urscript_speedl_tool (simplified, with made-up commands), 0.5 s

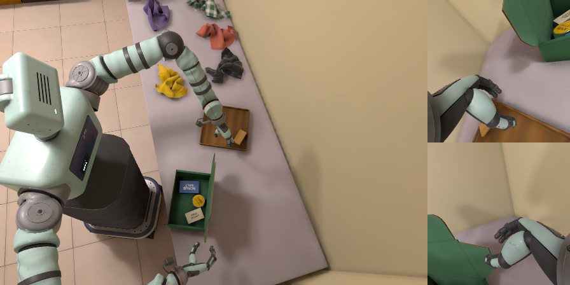R 67 977 40, 26 50 83, 96 0 -30, 36, tips 13 15 104, 18 64 105, 3 64 105. L 149 1084 506, -1 100 0, -78 0 63, 54, tips 13 -6 105, 18 -73 105, 4 -72 105. Base. Camera 1180, 9 91 41, 99 -10 0

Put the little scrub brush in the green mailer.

right: speedl(in_tool([0.000, 0.000, 0.000, 0.00, 0.00, 0.00]), a=5)
right: rq_move(139)
right: set_thumb([0.000, 0.000, 0.000])
right: set_index([0.000, 0.000, 0.000])
right: set_middle([0.000, 0.000, 0.000])
left: speedl(in_tool([-0.182, -0.068, 0.034, -0.01, 0.01, -0.27]), a=5)
left: rq_move(83)
left: set_thumb([0.000, 0.000, 0.000])
left: set_index([0.000, 0.000, 0.000])
left: set_middle([0.000, 0.000, 0.000])
set_base([0.000, 0.000, 0.000])
